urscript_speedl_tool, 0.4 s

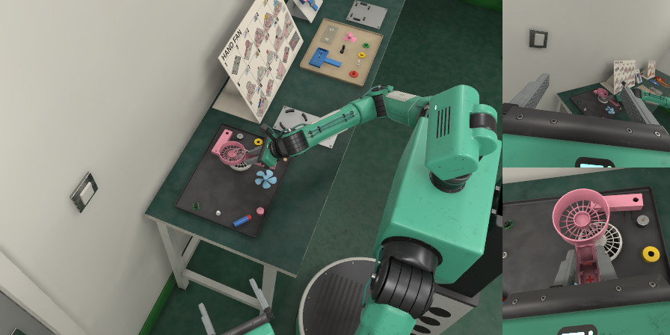R 14 1443 972, -68 71 20, 28 0 96, 30. L -38 1051 341, -41 7 91, 90 -13 41, 110. Base. Camera 1526, 1 84 54, 100 -1 0

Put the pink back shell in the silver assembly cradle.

speedl(in_tool([-0.091, 0.194, -0.090, -0.06, 0.00, 0.06]), a=5) # right
rq_move(190) # right
speedl(in_tool([0.000, 0.001, 0.001, 0.00, 0.00, 0.00]), a=5) # left
rq_move(0) # left
set_base([0.000, 0.000, 0.000])
